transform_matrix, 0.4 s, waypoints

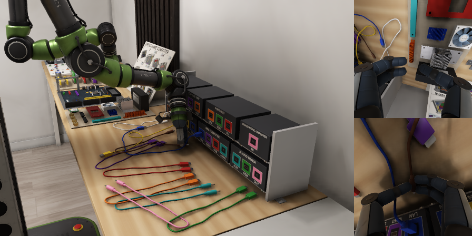R 523 -251 785, 11 -6 -99, 46 89 0, 4, tips 0 -11 128, 12 11 131, -12 11 131. L 409 160 924, 17 -25 -95, 5 97 -24, 23, tips 0 21 129, 12 -19 130, -12 -19 131. Base. Camera 51 -1211 1305, 39 85 -36, 91 -42 0
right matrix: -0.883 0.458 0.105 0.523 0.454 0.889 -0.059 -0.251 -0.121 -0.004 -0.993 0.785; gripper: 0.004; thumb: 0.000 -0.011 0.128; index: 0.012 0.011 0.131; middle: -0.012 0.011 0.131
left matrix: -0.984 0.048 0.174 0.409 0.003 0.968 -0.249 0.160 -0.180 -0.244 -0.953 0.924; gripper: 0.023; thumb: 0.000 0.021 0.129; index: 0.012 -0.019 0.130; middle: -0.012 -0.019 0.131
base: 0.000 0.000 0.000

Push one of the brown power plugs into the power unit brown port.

right matrix: -0.837 0.402 0.370 0.512 0.371 0.916 -0.155 -0.223 -0.401 0.007 -0.916 0.845; gripper: 0.000; thumb: 0.000 -0.001 0.121; index: 0.012 0.002 0.126; middle: -0.012 0.001 0.126
left matrix: -0.984 0.048 0.174 0.408 0.003 0.968 -0.250 0.160 -0.180 -0.245 -0.953 0.924; index: 0.012 -0.020 0.130
